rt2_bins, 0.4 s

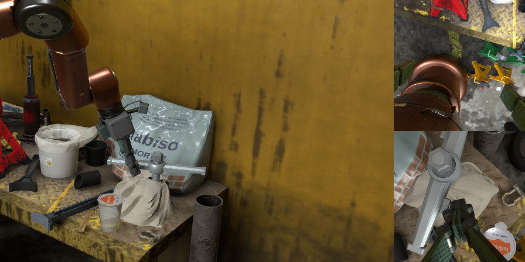R 634 -529 591, 31 -20 -93, -51 -86 1, 0. L 425 -77 867, 0 0 -100, 0 -100 0, 138. Camera -392 -1272 1189, 82 45 -35, 50 -86 8

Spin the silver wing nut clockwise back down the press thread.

0 227 130 127 130 129 127 255 128 128 128 128 128 128 0
